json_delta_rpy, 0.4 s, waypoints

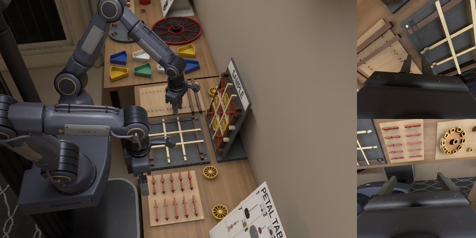R 322 -308 238, 0 0 -100, 0 -100 0, 110. L 476 137 61, 0 0 -100, -59 -81 0, 26. Base. Camera 372 -904 1073, 7 69 -72, 99 -13 -3

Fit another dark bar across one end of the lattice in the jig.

{"right": {"position": {"x": 0.0, "y": 0.3, "z": 0.1}, "rotation": {"roll": -0.1, "pitch": 0.0, "yaw": 0.0}}, "left": {"position": {"x": 38.1, "y": 77.4, "z": -4.8}, "rotation": {"roll": 0.3, "pitch": 0.0, "yaw": -28.4}}, "base": {"forward": 0.0, "left": -0.1, "turn_left": 0.0}}
